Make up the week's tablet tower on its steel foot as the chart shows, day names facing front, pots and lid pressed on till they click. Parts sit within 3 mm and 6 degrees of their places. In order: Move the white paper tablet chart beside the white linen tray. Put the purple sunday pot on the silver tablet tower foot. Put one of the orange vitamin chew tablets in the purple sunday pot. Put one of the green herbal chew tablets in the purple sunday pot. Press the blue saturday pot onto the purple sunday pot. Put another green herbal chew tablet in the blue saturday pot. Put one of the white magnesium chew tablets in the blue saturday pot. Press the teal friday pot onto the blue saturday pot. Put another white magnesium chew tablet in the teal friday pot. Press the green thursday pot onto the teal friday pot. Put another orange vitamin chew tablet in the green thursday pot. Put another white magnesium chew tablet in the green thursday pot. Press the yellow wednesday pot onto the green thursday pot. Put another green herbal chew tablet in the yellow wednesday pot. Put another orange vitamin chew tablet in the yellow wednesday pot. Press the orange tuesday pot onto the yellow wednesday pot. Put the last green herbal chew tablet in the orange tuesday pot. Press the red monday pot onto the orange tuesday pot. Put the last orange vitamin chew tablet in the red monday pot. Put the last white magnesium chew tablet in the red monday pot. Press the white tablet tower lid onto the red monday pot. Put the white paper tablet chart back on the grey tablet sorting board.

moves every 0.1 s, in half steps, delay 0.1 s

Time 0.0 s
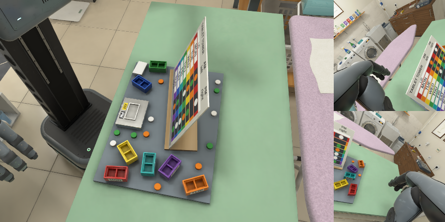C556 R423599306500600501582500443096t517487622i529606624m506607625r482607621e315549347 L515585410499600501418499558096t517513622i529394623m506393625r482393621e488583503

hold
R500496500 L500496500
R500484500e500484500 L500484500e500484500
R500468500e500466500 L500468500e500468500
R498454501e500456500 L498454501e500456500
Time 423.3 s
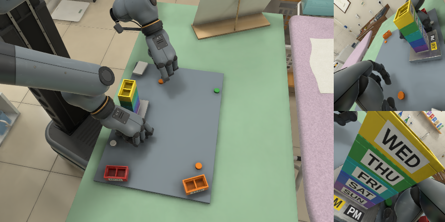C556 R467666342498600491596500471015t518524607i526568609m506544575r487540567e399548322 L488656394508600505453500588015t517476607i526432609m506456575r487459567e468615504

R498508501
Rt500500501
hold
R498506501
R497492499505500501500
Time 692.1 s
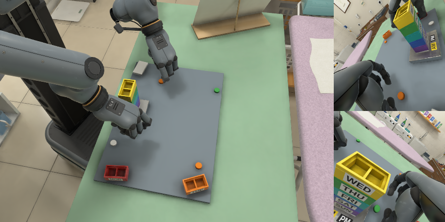C556 R467653343499600500596501471015t517524608i526568609m506544575r487540567e392537321 L488656394508600505453500588015t517476607i526432609m506456575r487459567e468616504

R501534502492500502500
R501548502492500502500
R503554501491500501500
R501544502491500501500e529532506
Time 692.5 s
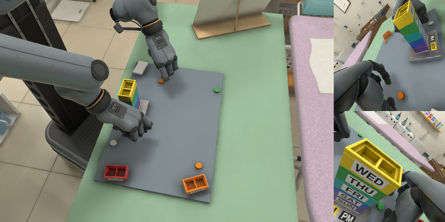C556 R467659343498600496596501471015t517524608i526568609m506544575r487540567e396542321 L488656394508600505453500588015t517476607i526432609m506456575r487459567e468616504

R499530503e519520505
R500518500
R500514500498500501500
hold
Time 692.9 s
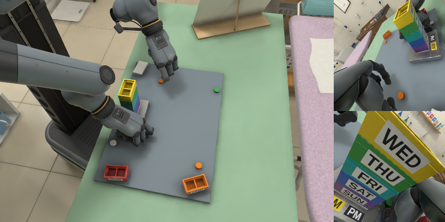C556 R467666343498600492596500471014t517525608i526568609m506544575r487540567e400548322 L488656394508600505453500588015t517476607i526432609m506456575r487459567e468616504

hold
hold
R497494499506500499500
R497476499512500497500
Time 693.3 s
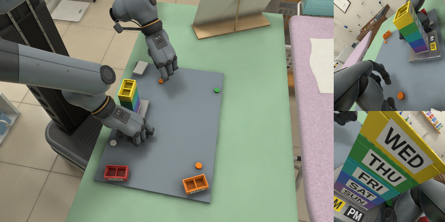C556 R467667343498600491596500471014t517525607i526568608m506544575r487540567e400548322 L488656394508600505453500588015t517476607i526432609m506456575r487459567e468616504

R501452497512500497500
R499436498510500497500
R497444499506500499500
R500464500
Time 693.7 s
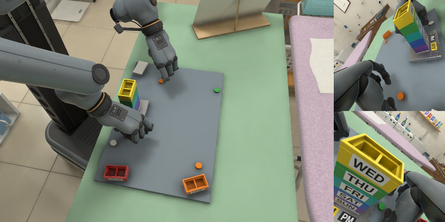C556 R467658343500600499596500471015t517524608i526568609m506544575r487540567e394541321 L488656394508600505453500588015t517476607i526432609m506456575r487459567e468616504

R502482499
hold
hold
hold
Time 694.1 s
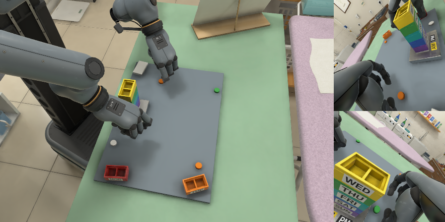C556 R467653343500600500596500471015t517524608i526568609m506544575r487540567e393537322 L489656394508600505453500588015t517476607i526432609m506456575r487459567e468616504

R499516503496500500500
R499536503492500502500
R501550502490500503500
R501554502489500502500
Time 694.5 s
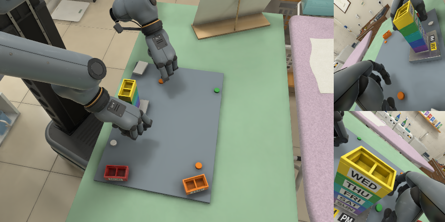C556 R467656343499600497596500471015t517524608i526568609m506544575r487540567e395540322 L488656394508600505453500588015t517476607i526432609m506456575r487459567e468616504

R499544503491500501500
R498528501494500501500
R500518500
R500514500
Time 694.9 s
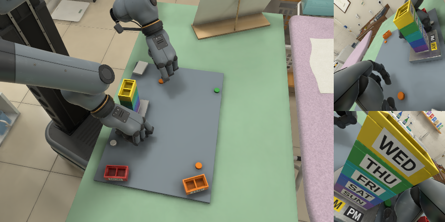C556 R467666343497600491596500471015t517524608i526568609m506544575r487540567e399547322 L488656394508600505453500588015t517476607i526432609m506456575r487459567e468616504

R498510501
hold
hold
R497494499506500499500
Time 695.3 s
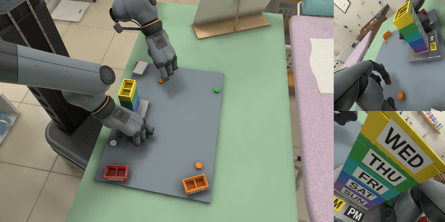C556 R467666343498600491596500471014t517525607i526568608m506544575r487540567e400548322 L488656394508600505453500588015t517476607i526432609m506456575r487459567e468616504

R497476499511500498500
R499452498512500497500e478458499
R499438498511500498500
R500444500506500499500
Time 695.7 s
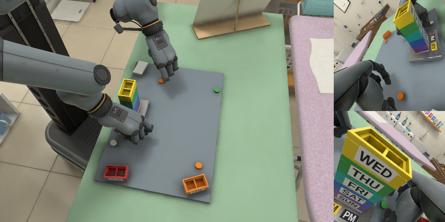C556 R467660343499600498596500471015t517524608i526568609m506544575r487540567e396544321 L488656394508600505453500588015t517476607i526432609m506456575r487459567e468616504

R501462502
R500484500
hold
R500500500
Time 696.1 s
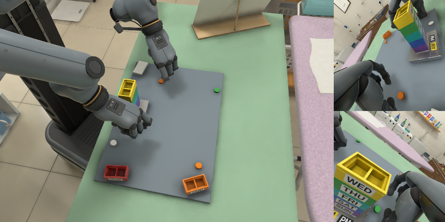C556 R467653343499600500596501471015t517524608i526568609m506544575r487540567e393537322 L488656394508600505453500588015t517476607i526432609m506456575r487459567e468616504

hold
R500502500
R500516500496500500500
R501532502492500502500
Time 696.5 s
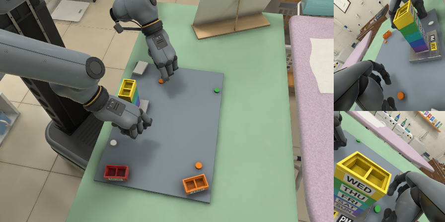C556 R467653343499600500596500471015t517524608i526568609m506544575r487540567e393537322 L488656394508600505453500588015t517476607i526432609m506456575r487459567e468616504

R501548502490500503500
R500554500489500502500
R500542500493500500500
R498528501496500500500
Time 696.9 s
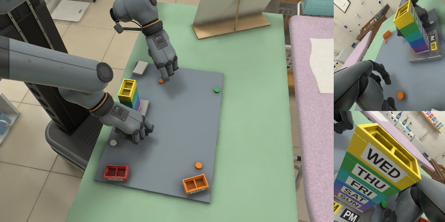C556 R467664343498600493596500471015t517524608i526568609m506544575r487540567e398544322 L489656394508600505453500588015t517476607i526432609m506456575r487459567e468616504

R500518500
R500514500
hold
R498508501
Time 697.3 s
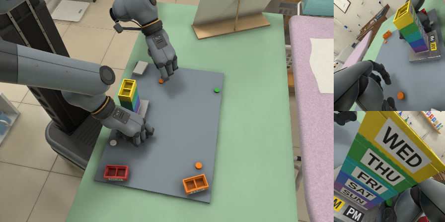C556 R467666343498600491596499471014t517525607i526568608m506544575r487540567e400548322 L488656394508600505453500588015t517476607i526432609m506456575r487459567e468616504

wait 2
R498492501504500500500
R497476499511500498500i500501501
R501452497511500498500
R499438498511500498500e476446503
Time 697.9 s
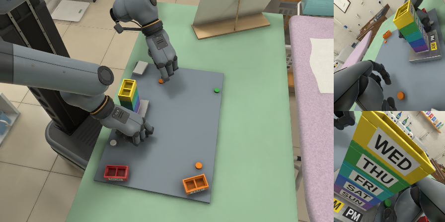C556 R467664343498600495596500471015t517524608i526568609m506544575r487540567e398546321 L489656394508600505453500588015t517476607i526432609m506456575r487459567e468616504

R498444501
R501462502
R501482502
hold
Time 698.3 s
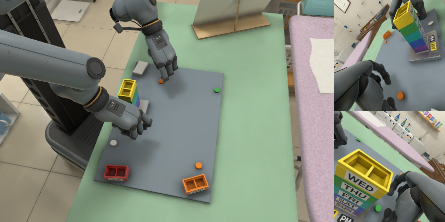C556 R467653343499600499596500471015t517524608i526568609m506544575r487540567e394537322 L488656394508600505453500588015t517476607i526432609m506456575r487459567e468616504

hold
hold
R500516500496500500500
R500536500491500501500
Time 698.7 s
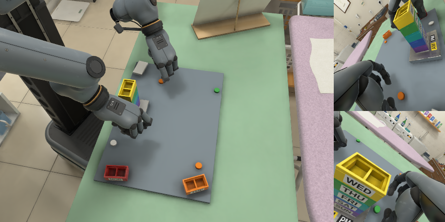C556 R467653343499600500596501471015t517524608i526568609m506544575r487540567e394537322 L488656394508600505453500588015t517476607i526432609m506456575r487459567e468616504

R500550500491500501500
R502554499492500502500
R500544500492500502500
R498530501
